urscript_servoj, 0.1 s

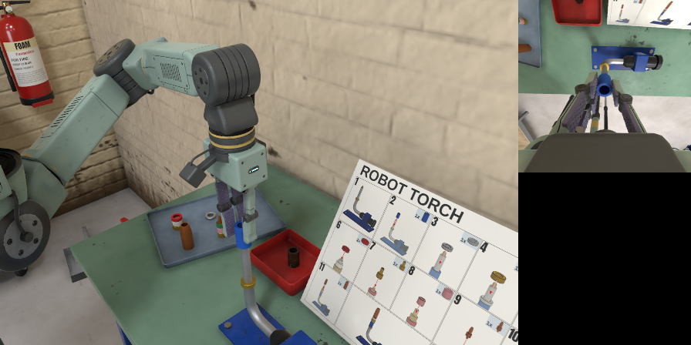R joints -10 111 67 118 60 99 83, 437 -307 244, 0 0 -100, -31 -95 0, 23. Torso joints 617. Base. Camera -3 -650 673, 71 49 -51, 53 -84 -7
servoj([-0.1783, 1.9355, 1.1656, 2.0662, 1.0545, 1.7242, 1.4518])
rq_move(207)
set_torso([0.617])
set_base([0.000, 0.000, 0.0000])

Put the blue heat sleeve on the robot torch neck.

servoj([-0.1789, 1.9260, 1.1796, 2.0789, 1.0679, 1.7132, 1.4482])
rq_move(227)
set_base([0.000, 0.000, -0.0001])
